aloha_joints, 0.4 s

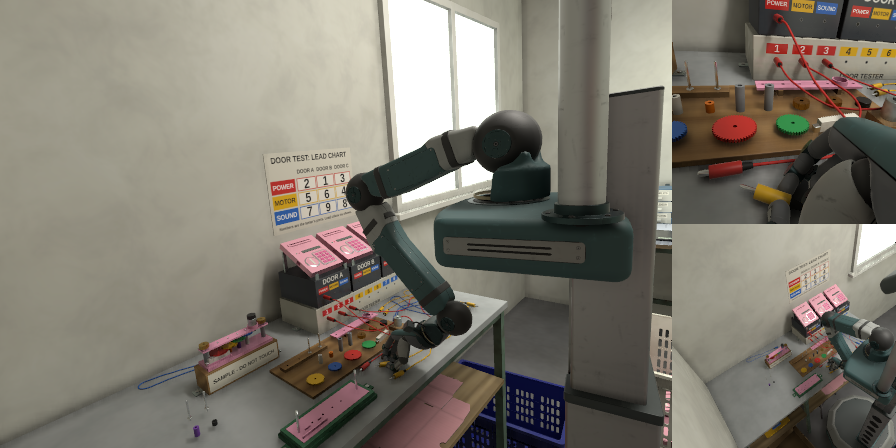R joints 6 98 125 -93 49, 348 6 -4, 40 42 -82, 73 -68 1, 0, tips 19 35 105, 19 56 107, 7 43 66. Torso joints 824. Camera -76 733 527, 58 -79 -18, -81 -57 -10
[0.103, 1.715, 2.179, -1.618, 0.857, 0.00, 0.019, 0.035, 0.105, 0.019, 0.056, 0.107, 0.007, 0.043, 0.066, 0.824]

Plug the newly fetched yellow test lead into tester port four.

[0.105, 1.648, 2.264, -1.638, 0.856, 0.00, 0.019, 0.047, 0.100, 0.021, 0.045, 0.101, 0.007, 0.044, 0.063, 0.824]
